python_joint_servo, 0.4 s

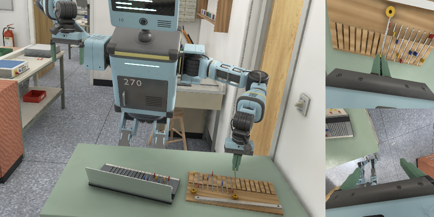R joints 19 134 33 117 137 -86 42, 364 -292 1170, 0 0 -100, 0 -100 0, 110. L joints 109 69 -99 91 -94 74 21, 495 465 823, 1 1 -100, -3 -100 -1, 2. Torso joints 408. Base. Camera 1640 227 1477, -93 -7 -35, -10 99 8
right.servo_j([0.328, 2.332, 0.572, 2.042, 2.397, -1.505, 0.725])
right.gripper.move(0.110)
left.servo_j([1.902, 1.198, -1.725, 1.587, -1.635, 1.290, 0.372])
left.gripper.move(0.002)
torso.move(0.408)
base.move(0.000, 0.000, 0.000)

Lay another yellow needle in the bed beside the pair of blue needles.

right.servo_j([0.332, 2.332, 0.574, 2.040, 2.399, -1.508, 0.724])
left.servo_j([1.935, 1.049, -1.709, 1.697, -1.661, 1.349, 0.602])
left.gripper.move(0.000)
torso.move(0.407)
